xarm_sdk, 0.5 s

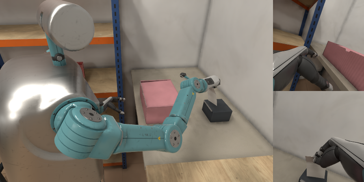R 764 -51 197, 59 37 -72, 81 -35 47, 0, tips 15 39 124, 21 47 125, 5 52 125. L 379 228 28, 84 -37 -41, -46 -88 -14, 96, tips 16 12 123, 21 -104 125, 4 -107 125. Base. Camera 39 -568 664, 41 75 -52, 88 -48 0
right.set_servo_cartesian([764.0, -51.2, 197.3, 146.6, -30.5, 84.7])
right.set_gripper_position(0)
right.move_thumb(14.8, 39.0, 123.6)
right.move_index(21.3, 47.4, 124.6)
right.move_middle(4.7, 52.0, 124.6)
left.set_servo_cartesian([379.4, 228.3, 28.0, -160.5, -64.5, -45.2])
left.set_gripper_position(850)
left.move_thumb(15.5, 12.0, 122.9)
left.move_index(20.7, -104.1, 124.7)
left.move_middle(4.3, -106.7, 124.9)
base.move(0.0, 0.0, 0.0)

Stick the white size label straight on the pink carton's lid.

right.set_servo_cartesian([696.5, 19.6, 235.8, 136.5, -27.2, 89.6])
right.move_thumb(19.3, 65.9, 111.0)
right.move_index(19.7, 33.8, 117.7)
right.move_middle(4.6, 44.3, 120.9)
left.set_servo_cartesian([379.1, 228.4, 28.0, -160.3, -64.6, -45.4])
left.move_thumb(15.4, 12.1, 122.9)
left.move_index(20.8, -105.8, 124.0)
left.move_middle(3.7, -107.4, 124.9)
base.move(-0.1, 0.0, 0.0)
